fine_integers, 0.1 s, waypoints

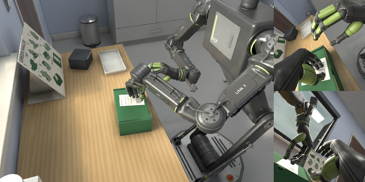R 381 -92 949, 91 -14 -39, 39 -5 92, 58, tips 15 10 124, 21 83 126, 4 83 125, -13 84 122, -27 86 109. L 448 -30 910, -7 9 -99, -4 100 9, 14, tips 15 -32 125, 21 -61 125, 4 -62 126, -13 -62 121, -27 -64 110. Base. Camera 684 717 1641, -21 -72 -66, -96 29 -1
38090,-9229,94914,15785,13700,8928,5805,1486,994,12442,2106,8289,12562,373,8309,12547,-1250,8391,12165,-2733,8617,10922,44761,-3044,91026,624,-30673,-1361,1421,1544,-3233,12460,2114,-6108,12503,407,-6200,12566,-1295,-6153,12128,-2747,-6403,10961,0,0,0

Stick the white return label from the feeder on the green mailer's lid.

40559,-17474,97533,16184,15512,8682,5746,1498,1061,12427,2098,8289,12543,377,8317,12543,-1247,8413,12167,-2721,8552,10882,44245,-3068,89613,626,-30633,-1368,1434,1550,-3146,12464,2116,-6088,12498,405,-6173,12552,-1297,-6149,12131,-2738,-6403,10963,-10,11,3
